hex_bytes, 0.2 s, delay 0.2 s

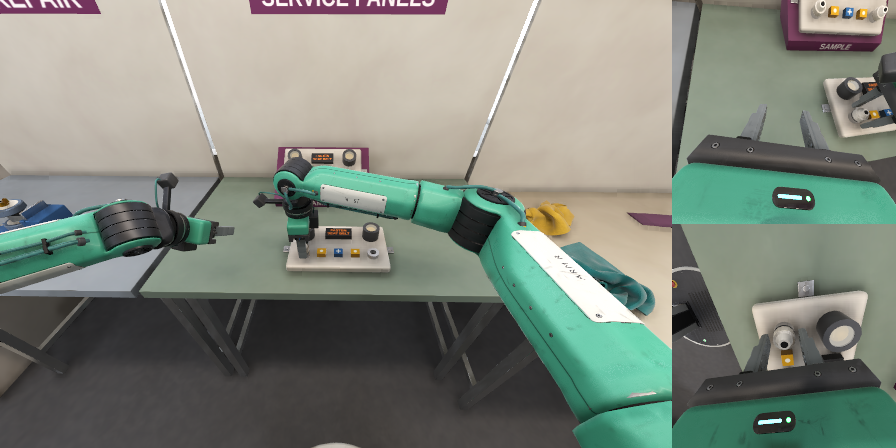R -87 464 454, 0 100 0, -4 0 100, 42. L -288 391 445, 21 65 73, 96 0 -27, 50. Base. Head 0 40. Camera 517, 0 64 76, 100 0 0

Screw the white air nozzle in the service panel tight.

8038037FE8037F72BE9E58008008008008008008B8800800800800800
